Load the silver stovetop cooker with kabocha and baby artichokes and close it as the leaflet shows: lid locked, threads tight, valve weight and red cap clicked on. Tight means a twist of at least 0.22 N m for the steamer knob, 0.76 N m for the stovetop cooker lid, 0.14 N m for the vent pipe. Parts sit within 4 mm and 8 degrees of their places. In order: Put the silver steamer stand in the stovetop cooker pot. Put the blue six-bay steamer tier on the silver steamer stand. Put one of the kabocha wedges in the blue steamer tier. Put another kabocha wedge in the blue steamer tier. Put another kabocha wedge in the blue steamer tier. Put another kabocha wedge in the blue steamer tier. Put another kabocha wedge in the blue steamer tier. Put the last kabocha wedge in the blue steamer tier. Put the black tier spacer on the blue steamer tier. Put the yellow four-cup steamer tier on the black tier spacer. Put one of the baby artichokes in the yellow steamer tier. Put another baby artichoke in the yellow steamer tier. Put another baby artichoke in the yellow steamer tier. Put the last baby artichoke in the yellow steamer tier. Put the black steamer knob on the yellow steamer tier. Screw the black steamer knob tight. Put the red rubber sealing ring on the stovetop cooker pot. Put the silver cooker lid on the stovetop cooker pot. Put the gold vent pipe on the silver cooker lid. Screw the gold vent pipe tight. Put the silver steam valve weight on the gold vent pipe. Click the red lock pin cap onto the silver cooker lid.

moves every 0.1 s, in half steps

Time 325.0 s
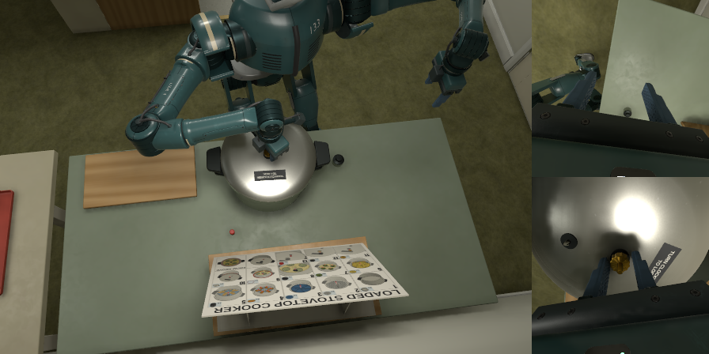C570 R505744355500600500569500428034e432703349 L627736400500600499513499401069e645701470

R500500500500380500500
R500500500500380500500e504508499
R500500500500382500500
R500500500500382500500
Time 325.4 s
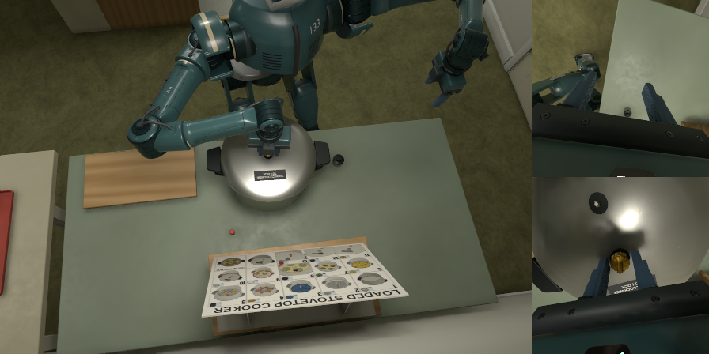C570 R505744355501600500600499506034e432705348 L627736400500600499513499401069e645701470

R500500500500380502500
R500500500500380502500e502504498
R500500500500388500500
R500500500500430500500
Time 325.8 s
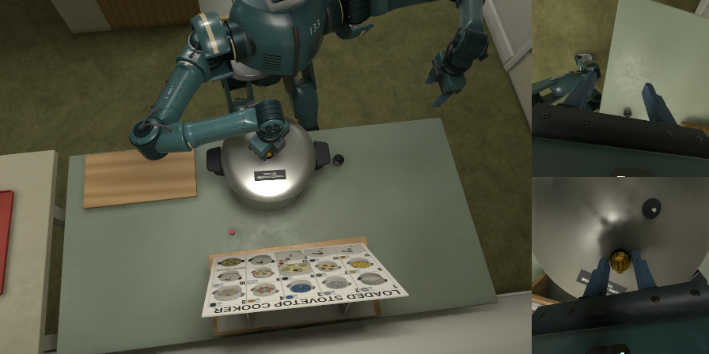C570 R505744355501600500564500577034e433707348 L627736400499600499513499401069e645702470

R500500500500474500481
hold
R500500500500500500500
hold
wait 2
